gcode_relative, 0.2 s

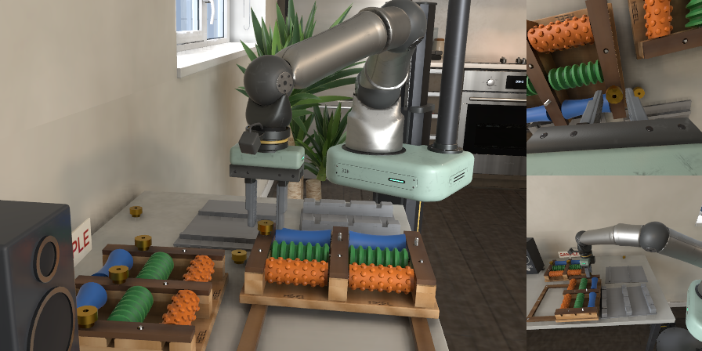R 688 137 96, 0 0 -100, 41 -91 0, 35. Base. Camera 1411 676 409, -77 -58 -26, -61 80 2

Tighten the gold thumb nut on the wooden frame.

G91 G1 X1.3 Y0.5 Z-1.6 A0.0 B0.0 C14.6 S35.3
